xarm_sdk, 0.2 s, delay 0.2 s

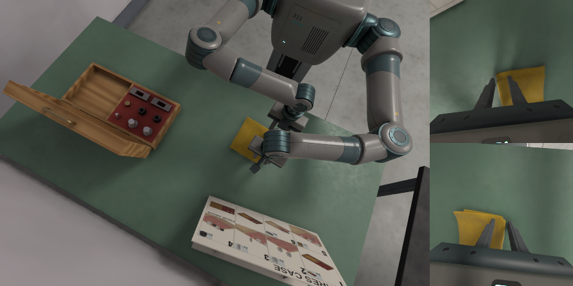R 503 70 31, 10 -1 -100, 9 100 0, 37. L 621 60 32, -13 1 -99, -8 -100 0, 36. Base. Camera 940 -21 900, -32 -12 -94, -46 89 4
right.set_servo_cartesian([502.8, 69.5, 31.0, -179.9, 5.5, 175.1])
right.set_gripper_position(243)
left.set_servo_cartesian([621.5, 60.2, 32.3, -179.9, 7.5, -4.8])
left.set_gripper_position(239)
base.move(0.0, 0.0, 0.0)

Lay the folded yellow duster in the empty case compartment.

right.set_servo_cartesian([504.5, 69.0, 11.8, -180.0, 5.7, 175.0])
left.set_servo_cartesian([618.1, 60.4, 13.8, -180.0, 7.5, -4.8])
